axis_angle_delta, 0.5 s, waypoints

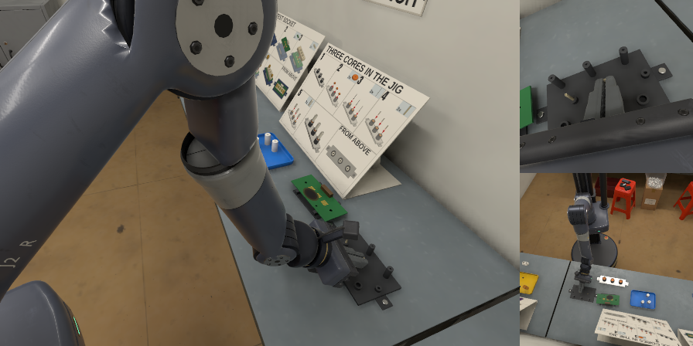R 644 -60 30, 77 -30 -56, -36 -93 0, 3. Base. Camera 288 -196 516, 46 62 -64, 82 -57 3

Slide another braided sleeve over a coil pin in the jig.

position: -0.2 0.7 5.6; rotation: -0.08 -0.07 0.99 0.3; gripper: 0.3
base: 0.0 0.0 0.0
